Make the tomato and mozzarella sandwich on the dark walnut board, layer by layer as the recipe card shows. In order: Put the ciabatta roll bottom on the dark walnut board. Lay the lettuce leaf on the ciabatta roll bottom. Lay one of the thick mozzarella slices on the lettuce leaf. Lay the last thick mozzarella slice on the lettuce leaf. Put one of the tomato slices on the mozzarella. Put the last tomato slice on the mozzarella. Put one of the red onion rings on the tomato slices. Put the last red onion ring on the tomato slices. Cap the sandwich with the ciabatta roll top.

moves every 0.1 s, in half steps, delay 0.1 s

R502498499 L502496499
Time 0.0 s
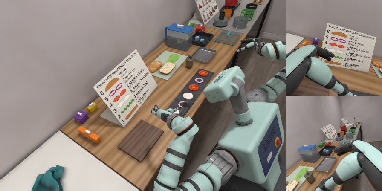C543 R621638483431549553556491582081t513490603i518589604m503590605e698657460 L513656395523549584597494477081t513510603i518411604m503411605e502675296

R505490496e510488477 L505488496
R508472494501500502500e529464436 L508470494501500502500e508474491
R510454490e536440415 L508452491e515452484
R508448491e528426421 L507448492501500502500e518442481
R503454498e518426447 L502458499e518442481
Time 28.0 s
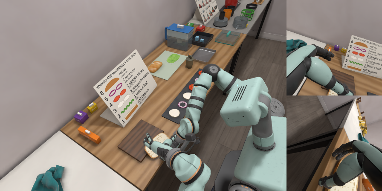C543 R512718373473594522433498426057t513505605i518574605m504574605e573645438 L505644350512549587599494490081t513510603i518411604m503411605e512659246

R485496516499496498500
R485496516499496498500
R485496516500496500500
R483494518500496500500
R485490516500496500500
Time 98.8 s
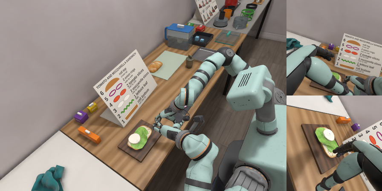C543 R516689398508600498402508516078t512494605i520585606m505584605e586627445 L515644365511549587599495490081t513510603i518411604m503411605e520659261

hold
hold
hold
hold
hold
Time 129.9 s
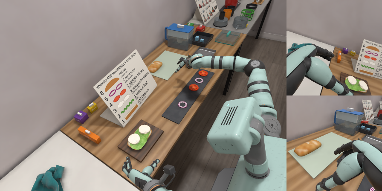C543 R542687512438576519527498596057t513493604i515586605m505539576e626646441 L488644327512549586599494489081t513510603i518411604m503411605e495659222

Rm500498494
Rm500500496
Rt500499500m500501496
B500506495
B499518485
B498531473
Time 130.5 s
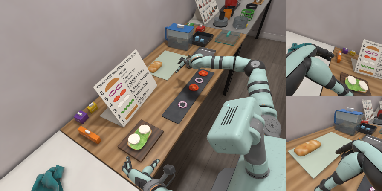C543 R543687513438576519528499596061t513489603i513589604m505537562e626646441 L488644327513549586599495488081t513510603i518411604m503411605e494659222

B498543464
B498552456
B498558451
B498561448
B498560448
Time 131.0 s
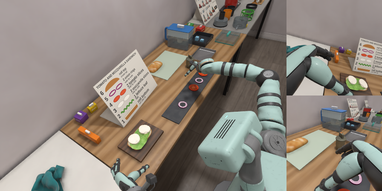C543 R559686499441576528541498591061t513489603i513589604m505537562e632646417 L478644324525549584596494474081t513510603i518411604m503411605e469659220

B498557451
B498551457
B498541465
B499529475
B499516486
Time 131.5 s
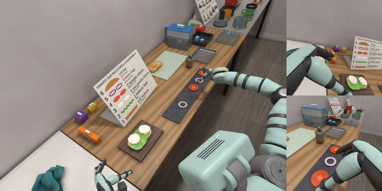C543 R576686481447576538556498583061t513489603i513589604m505537562e634646388 L466644322539548578591494458081t513510603i518411604m503411605e440658222

hold
hold
hold
hold
hold
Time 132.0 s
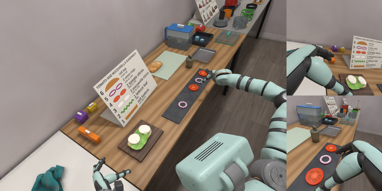C543 R580687479448576539558499581061t513489603i513589604m505537562e634646384 L465644323541549577590495456081t513510603i518411604m503411605e436658223

R492510506t500506501i500496501
R486528518
R477546532t500506501i500496501
R468560541i500497501
R465566544
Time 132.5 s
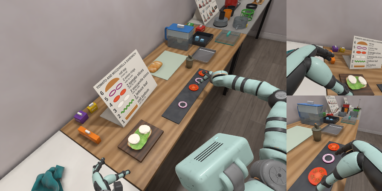C543 R576693483448576538558499581054t513494604i513585605m505537562e628647387 L465644323541549577590494456081t513510603i518411604m503411605e436658222

R467562540502500499500t500504502i500491502
R476548531t500499500i500499500
R484530522t500503501i500496501
R494514509t500515502i501486501m500500498
R500502500t500527501i501473500m500500497
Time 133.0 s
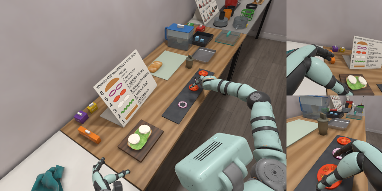C543 R568708494448577538558498582049t513497605i513580606m505537562e613655395 L465644323541549577590494456081t513510603i518411604m503411605e436659223

R500496497500500500500t501527499i502473498
Rt500486497i500516497m500500502
Rt499484499i499514499
Rt499484498i498517499
Rt499490498i499510499m500500501
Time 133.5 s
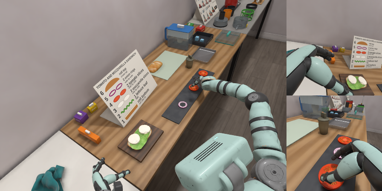C543 R568709494448577538558499582033t513508606i513570606m505537562e612656395 L465644323541549577590494456081t513510603i518411604m503411605e436659222

Rt500492499i500510500
R503494498i500507499
hold
R502496496
Ri500501500
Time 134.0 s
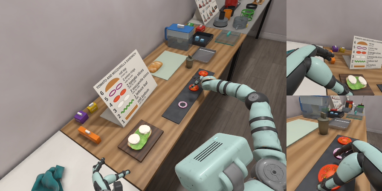C543 R568709494448577538558498582049t513497605i513581605m505537562e613656395 L465644323541549577590494456081t513510603i518411604m503411605e436659222

hold
R500504497
R502518496e486508505
R505526496
R503524498
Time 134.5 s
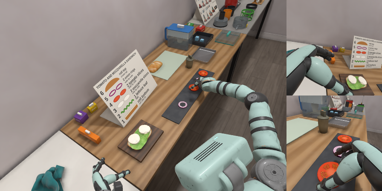C543 R568712494448576538558498582050t513497605i513582605m505537562e612656395 L465644323541549577590494456081t513510603i518411604m503411605e436659223

R502520496
R502516496
R502510496
hold
hold
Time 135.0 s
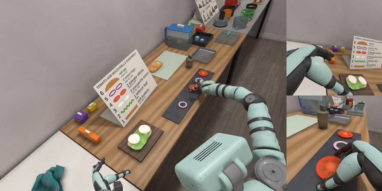C543 R569717494448576538558498582050t513497605i513582605m505537562e611659396 L465644323541549577590494456081t513510603i518411604m503411605e436659223

hold
R500498497t500504500i500495500
hold
Rt500504500i500495500
Rt499504500i500496500
Rt499504500
Rt499504500
Rt499502500i500497500m500500499
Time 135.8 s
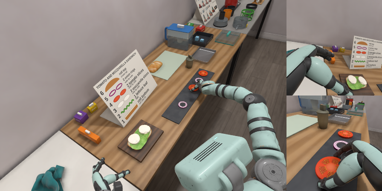C543 R569717494448577538558499582042t514501605i513575605m505537561e611659396 L465644323541549577590494456081t513510603i518411604m503411605e436659223

Rm500500498
Rt499502500
Ri500497500m500500498
Rt499503500
hold
Ri500497500
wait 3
R512496489t499504500
R522496483
R527496480i500497500
R528498477
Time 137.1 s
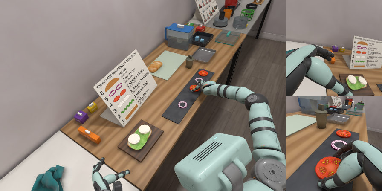C543 R571717492448576538558498581041t513502604i513574605m505537560e614658395 L465644323541549577590494456081t513510603i518411604m503411605e436659223

R528498477i500496500
R529498478
R529498478
R529498478
R526498478i500497500
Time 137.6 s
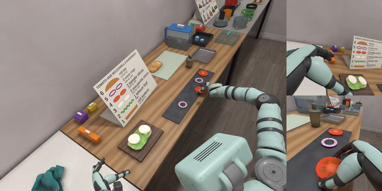C543 R578717487448576538558498581041t514502604i513573605m505537560e624656392 L465644323541549577590494456081t513510603i518411604m503411605e436659223

R523496480m500500501
R513496488t499503500
hold
hold
Ri500498500
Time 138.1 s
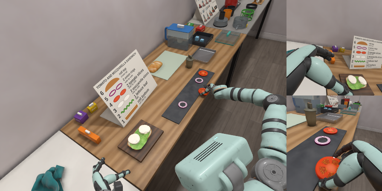C543 R583717484448577538558498582040t513502604i512573605m505537561e629655390 L465644323541549577590494456081t513510603i518411604m503411605e436659223

hold
R502498499t499502500m500500501
Rt499500501i500501501
R500500500499500498500t500498500i500505500m500500501
R500502500t500498500i500505500m500500501
R499504498t500498500i500504500
R500506497
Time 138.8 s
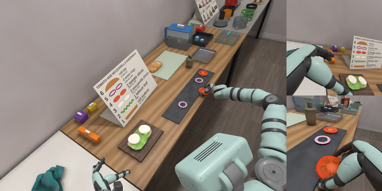C543 R583718484449577538558499581044t513500604i512578605m505537562e628656390 L465644323541549577590494456081t513510603i518411604m503411605e436659223

R500504497
hold
hold
hold
R500500500502500499500t499505500i501495500
hold
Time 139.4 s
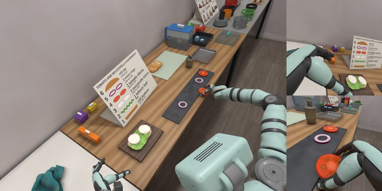C543 R583719484448577538558499582047t514499605i512580605m505537562e628656390 L465644323541549577590494456081t513510603i518411604m503411605e436659223

Ri500495500
Rt499505500i500495500
hold
Rt498505500
R502498499t498506500
Rt498502500i500499500
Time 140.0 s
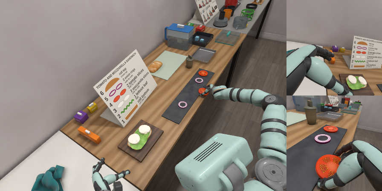C543 R583719484448577538558499582042t515501604i513574605m505537562e628656390 L465644323541549577590494456081t513510603i518411604m503411605e436659223

Rt498505500i500495500m500500499
Rt498506501m500500497
hold
Ri500495500m500500497
hold
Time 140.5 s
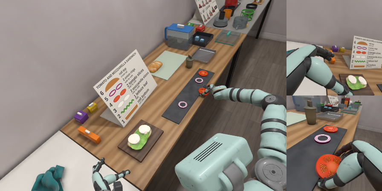C543 R583719484449577538558498582041t515501604i513573605m505537560e628656390 L465644323541549577590494456081t513510603i518411604m503411605e436659223

hold
hold
hold
R502490499
R500482500
R496474501501500502500
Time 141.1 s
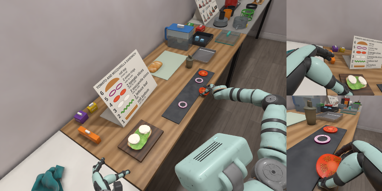C543 R583718484449577538558498582040t513502605i512572605m505537558e629656390 L465644323541549577590494456081t513510603i518411604m503411605e436659223

R493470500
R488464504
R483460508
R474462499500498500500
R466468485502496499500
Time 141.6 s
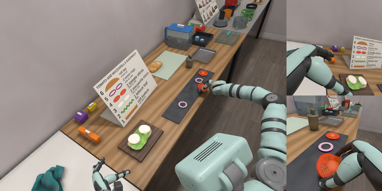C543 R580710486448577538558498582039t512503605i512572605m505537558e628654390 L465644323541549577590494456081t513510603i518411604m503411605e436659223

R454476465502492499500
R439482446500488500500
R429484436498482501500
R424486432498480501500e496488498
R422488429500478500500e490486500
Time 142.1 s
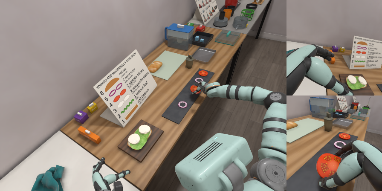C543 R564705473445577532548498588039t512503605i512572605m505537558e628651389 L465644323541549577590494456081t513510603i518411604m503411605e436659223

R423488428500478500500e487490502
R424488429498476501500e485492504
R423486430498474501500
R422486429500474500500
R424488429500474500500
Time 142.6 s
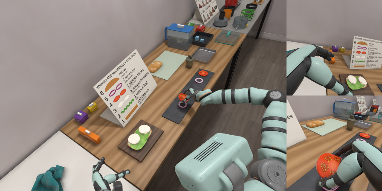C543 R542702454439577520528498596039t512503605i512572605m505537558e626648389 L465644323541549577590494456081t513510603i518411604m503411605e436658222

R424486429498472501500
R423486430498472501500e466488508
R423486430500472500500e457488510
R424486432500472500500e457492510
R424486429498472501500e453488508
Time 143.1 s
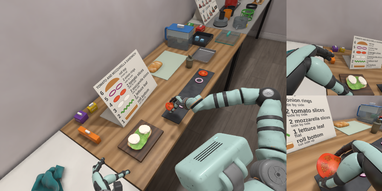C543 R520699434436577504503498600039t512503605i512572605m505537558e618646391 L465644323541549577590494456081t513510603i518411604m503411605e436658222

R424486429498474501500
R423486430501474502500
R424488432500474500500
R424486432500476500500e437492502
R424486429498478501500e434492499
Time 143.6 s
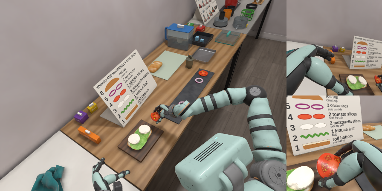C543 R499697415438577488478498598039t512503605i512572605m505537558e605643392 L465644323541549577590494456081t513510603i518411604m503411605e436658222

R424486429500478503500e432492496
R426486431501480502500
R429486436500482500500
R437488442500484500500
R454488455500490503500
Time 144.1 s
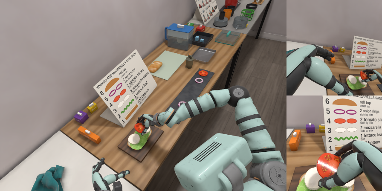C543 R478694396441577476460498592039t512503605i512572605m505537558e587640391 L465644323541549577590494456081t513510603i518411604m503411605e436659223

R469492468500494503500
R485494484
hold
R504496499500500500500
hold
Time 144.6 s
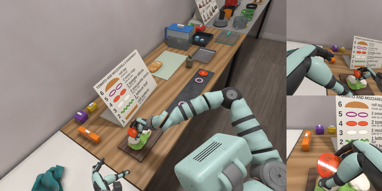C543 R472693390441577473457498590039t512503605i512572605m505537558e579640389 L465644323541549577590494456081t513510603i518411604m503411605e436659223

hold
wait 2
R503498500
R504498502
hold
hold
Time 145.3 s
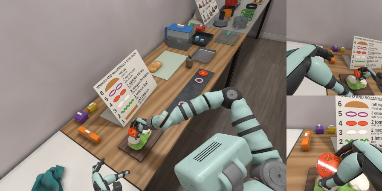C543 R472693390442577473457498590039t512503605i512572605m505537558e579640389 L465644323541549577590494456081t513510603i518411604m503411605e436659223

hold
R503510498e496504501
R503524498
R503534498
R503540498
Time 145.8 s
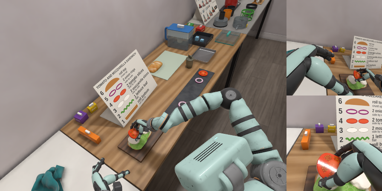C543 R472697390442577473457498590038t512503605i513572605m505537558e579641389 L465644323541549577590494456081t513510603i518411604m503411605e436658222

R502534499
R502530499
R503524498
R503516498
R504508499
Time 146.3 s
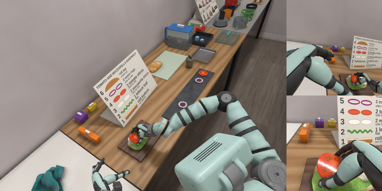C543 R472706390442577473457498590038t512503605i513572605m505537558e577648392 L465644323541549577590494456081t513510603i518411604m503411605e436658222

R503500500
hold
hold
R502496499498500501500
Rt500502500i500500501m500500501
Rt500497500i500506501m500500503
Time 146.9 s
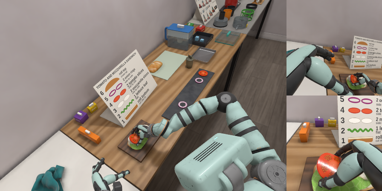C543 R472707390441576473457498590038t512503605i513572605m505537558e577650392 L465644323541549577590494456081t513510603i518411604m503411605e436658222

Rt500494500i500509500m500500504
Rt500494500i500507500
hold
Rt500499500
R504494499
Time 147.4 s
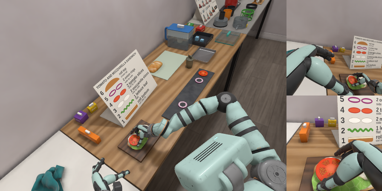C543 R472707390441576473457499590050t512497605i512582606m505537562e577650392 L465644323541549577590494456081t513510603i518411604m503411605e436658222

R504480499
R504464499e498474491
R512452506500502500500t500503501i500497501m500500499
R526450518500504500500t500501500i501500500m500499500
R549462538500510500500t500503500i500498500m500500499
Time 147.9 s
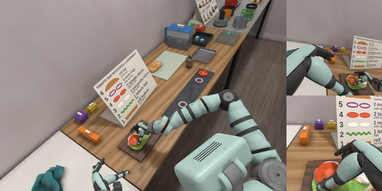C543 R473701391441576473457499590049t512497605i512582606m505537562e579645391 L465644323541549577590494456081t513510603i518411604m503411605e436659223

R568480554500514500500i500498500m500500498
R578488561500516500500m500500497e564492505
R580490563499518498500
R580490563499522498500m500500498
R580490563500524500500
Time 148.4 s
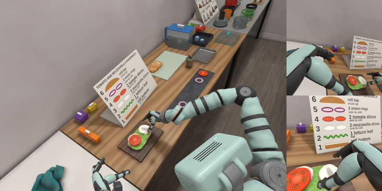C543 R490695405438576481469499595043t512500605i513576607m505537559e596641392 L465644323541549577590494456081t513510603i518411604m503411605e436659223

R581490562500524500500
R581490562502524499500e554498492
R580492563502524499500
R578490564500526500500
R580490563500528500500
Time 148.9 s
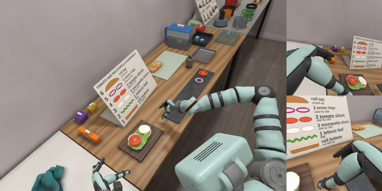C543 R512693424435576496492499600043t512500605i513576607m505537558e613641390 L465644323541549577590494456081t513510603i518411604m503411605e436659222

R578488561500528500500
R578490561499528498500t500496499i500506498m500500504e530502490
R578490561502526499500e527500490
R578488561502526499500
R580490563500526500500i500505498
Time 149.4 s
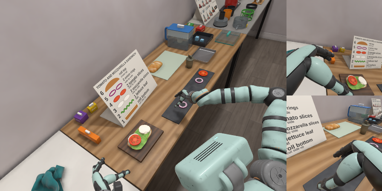C543 R533691442436576512517499599046t512498604i513577607m505536561e626643387 L465644323541549577590494456081t513510603i518411604m503411605e436658222

R578492564500526500500
R577490562502526499500
R578488561502526499500i500505499
R578488561502524499500
R577488562500522500500i500503499e502500499
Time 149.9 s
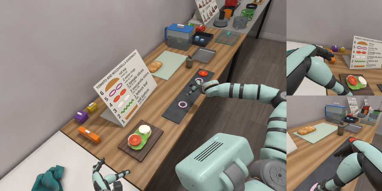C543 R555689460441576527540499592049t512497604i513579607m505537562e632645385 L465644323541549577590494456081t513510603i518411604m503411605e436658222

R577488562500520500500i500503499e496498501
R570490557502518499500
R563490550502514499500i500499500
R549490538502510499500i500498500
R534492525502508499500
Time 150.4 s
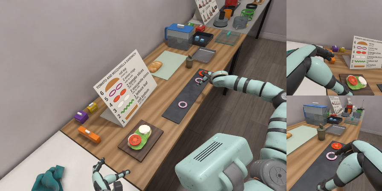C543 R575687477447577536555499583051t512497604i513584605m505537562e633646384 L465644323541549577590494456081t513510603i518411604m503411605e436659223

R516496511
R504496502
R500496497
hold
hold
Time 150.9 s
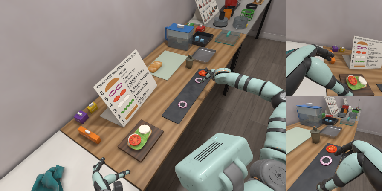C543 R579687481448577538558498581050t512497604i513582605m505537562e633647385 L465644323541549577590494456081t513510603i518411604m503411605e436659223

B503493500
B508480500
B513467500
B518457500
B521450500
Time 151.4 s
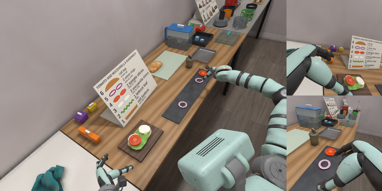C543 R583686487449577539558498581050t512496604i513582605m505537562e637647392 L469644329541548577590494456081t513510603i518411604m503411605e441658230

B521447500
B520449500
B518456500
B514466500
B508479500
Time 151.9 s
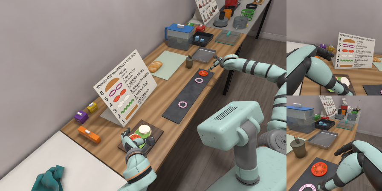C543 R600687513448577538558499581050t512496604i513582605m505537562e654647416 L486644355541549577590495456081t513510603i518411604m503411605e457659254

hold
hold
hold
hold
R505504504498500501500
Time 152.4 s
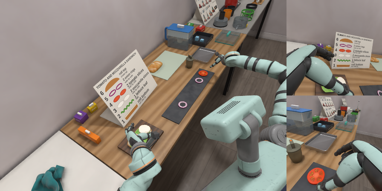C543 R602686516448577539558498581050t512496604i513582605m505537562e657647421 L488644358541548577590494456081t513510603i518411604m503411605e460659258

hold
hold
hold
hold
hold
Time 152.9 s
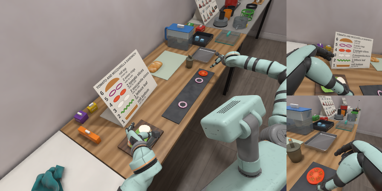C543 R603687517448577538558499581050t512496604i513582605m505537562e657647421 L489644359541549577590494456081t513510603i518411604m503411605e460659258

R496512508
R487528520
R478546531
R470560540
R468566544
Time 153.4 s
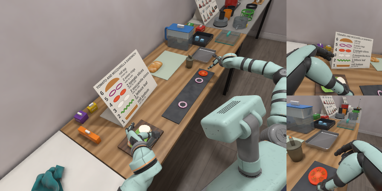C543 R600693521448577538558499581050t512496604i513582605m505537562e651648424 L489644359541549577590494456081t513510603i518411604m503411605e460659258

R470564543502500499500
R477550532
R486532521
R494514509
hold
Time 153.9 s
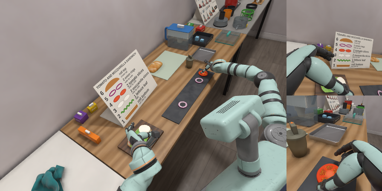C543 R593709532448577538558499582050t512496604i513582605m505537562e637658431 L489644359541549577590494456081t513510603i518411604m503411605e460659258

R500496497
hold
hold
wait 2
R501496494
hold
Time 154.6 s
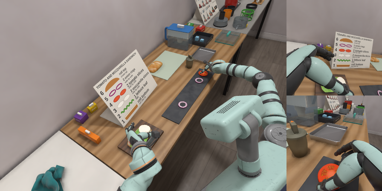C543 R593709532448577538558498582050t512496604i513582605m505537562e636658432 L489644359541549577590494456081t513510603i518411604m503411605e460659258

hold
R500496497
hold
R500502497
R502516496
R504524495
R504522495e489512506
